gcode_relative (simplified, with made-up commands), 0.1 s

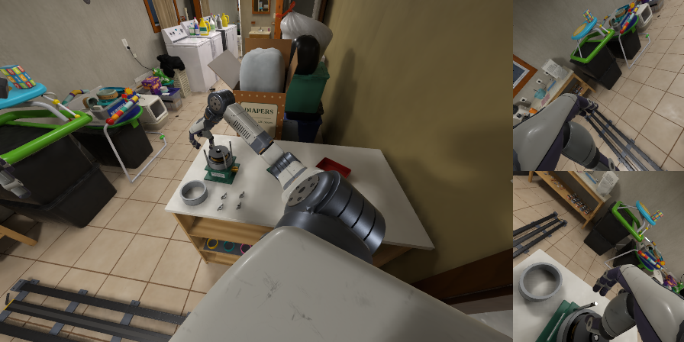R 583 -447 219, 3 -6 -100, 92 38 0, 40, tips 15 19 124, 24 74 125, 6 75 125, -10 40 66, -21 39 59. L 625 -5 405, 0 0 -100, -100 0 0, 96, tips 15 12 123, 21 -106 124, 4 -106 125, -13 -107 122, -28 -104 102. Base. Head -58 46. Camera 92 -69 661, 37 -60 -72, -85 -52 0

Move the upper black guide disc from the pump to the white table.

T1 G91 G1 X-1.0 Y-15.6 Z0.3 A0.7 B0.1 C-0.6 S41.7
T1 M100 (thumb) 0.0 -2.0 0.1
T1 M100 (index) 0.0 1.8 0.0
T1 M100 (middle) 0.0 0.6 1.0
